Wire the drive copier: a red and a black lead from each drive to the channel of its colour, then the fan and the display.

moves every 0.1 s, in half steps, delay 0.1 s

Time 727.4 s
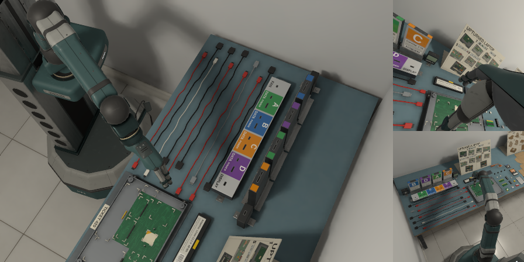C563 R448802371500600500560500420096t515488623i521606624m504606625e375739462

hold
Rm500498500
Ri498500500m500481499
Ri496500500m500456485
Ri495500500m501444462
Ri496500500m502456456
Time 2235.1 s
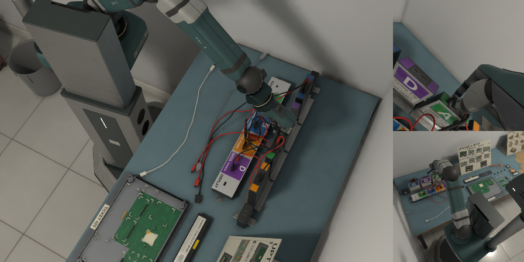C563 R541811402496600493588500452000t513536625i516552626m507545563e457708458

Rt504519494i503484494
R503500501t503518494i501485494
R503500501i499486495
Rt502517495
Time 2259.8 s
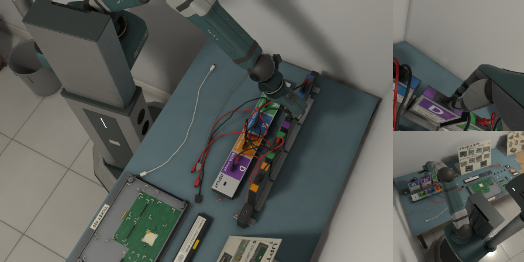C563 R551813418500600506584503446000t514537626i518554626m507545564e462710462

R502504503494486506500t503522493i503479492
R501504502t503523492m500501499
R500504500500500500500
Ri504479492
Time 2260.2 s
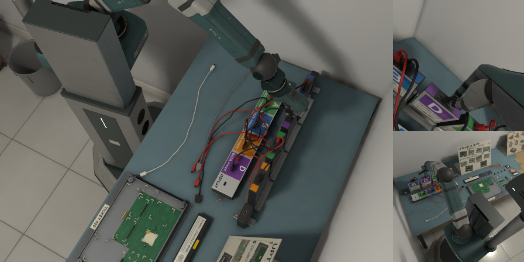C563 R552813418496600502588504453000t514537626i516553626m507545563e462710463

hold
hold
R499506503
R498506504498498501500
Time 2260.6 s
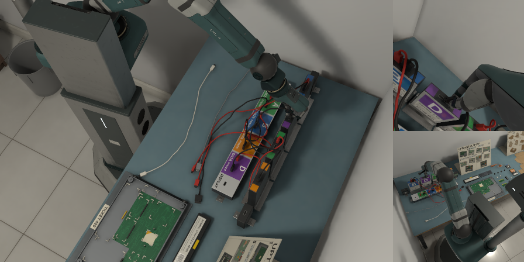C563 R552813418497600502588504452000t513536626i516553626m507546563e462710463

R498506504498496501500
R500508504498496501500
R500510504498496501500
R500510504497494502500
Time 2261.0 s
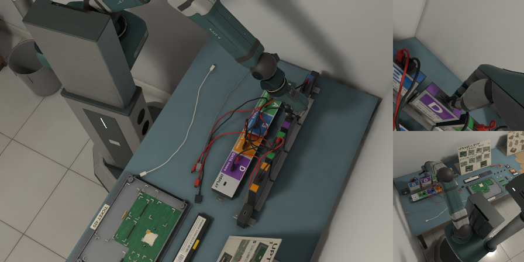C563 R552813418496600500589503454000t514536626i516553626m507546563e462710463

R500510504
R500510504
hold
hold
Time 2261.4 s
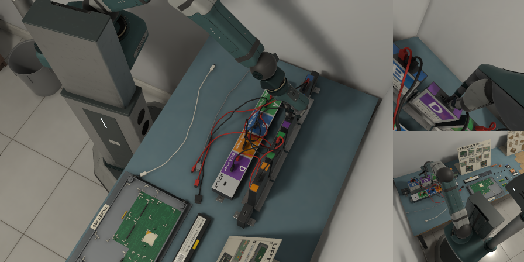C563 R552813419496600498590503457000t514536626i516553626m507546563e462710463

hold
hold
hold
hold
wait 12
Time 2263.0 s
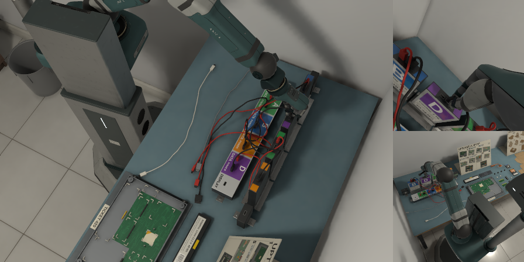C563 R552813419496600498590503457000t514536626i516553626m507546563e462710463

hold
hold
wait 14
R500512504499496503500
R500512504498492504500t503524491i504479491
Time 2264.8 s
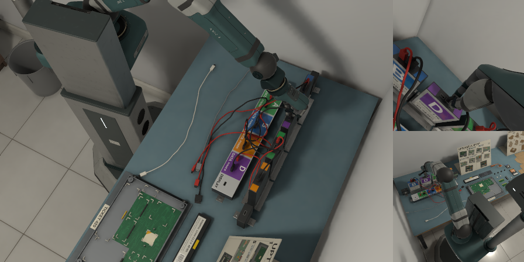C563 R552813419496600498590503457000t514536626i516553626m507546563e462710463

R501512506497492502500i504478491
R502512508497494502500
R502512508497494502500t503524491
R502512508498494501500
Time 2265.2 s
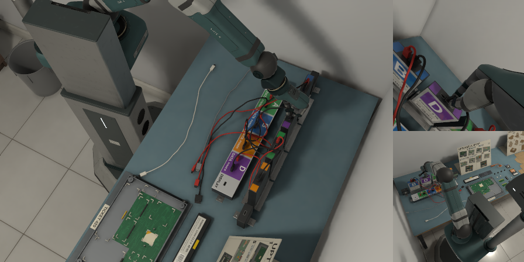C563 R552813419495600495592503462000t514537626i516554626m507546563e463710463

hold
hold
R500514504504506500500t503529489i505473488m500499501
R500516504508510498500t506543478i509460476
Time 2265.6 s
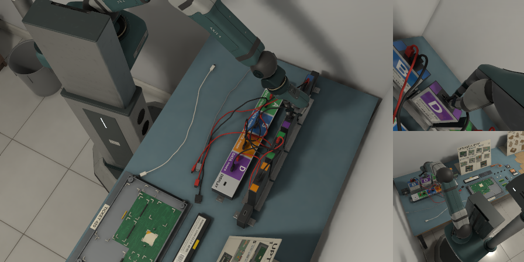C563 R552813419495600494593503463000t514537626i516554626m507546563e463710463

R500518504506508499500t509552466i512451463
R500520504t509552466
R501522506
R501522506i512449462m500500499
